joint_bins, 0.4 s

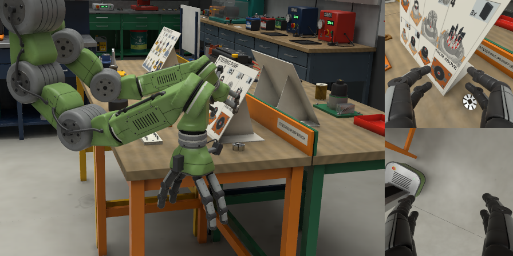R joints 46 0 45 74 108 162 121, 385 -507 106, 1 0 -100, 52 -86 1, 126, tips 18 -74 147, 18 74 147, -18 74 147, -18 -74 147. L joints -13 36 -3 74 108 94 -61, 727 219 147, 54 57 -63, 73 -69 0, 69, tips 18 43 146, 18 -42 146, -18 -43 146, -18 43 147. Torso joints 803. Base. Camera 73 -1491 589, 29 92 -28, 96 -29 2

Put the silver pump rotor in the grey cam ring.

128 127 129 128 128 128 128 255 128 128 128 128 128 128 128 128 128 128 128 128 119 145 113 86 156 70 155 140 128 128 128 128 128 128 128 128 128 128 128 128 128 128 128 128
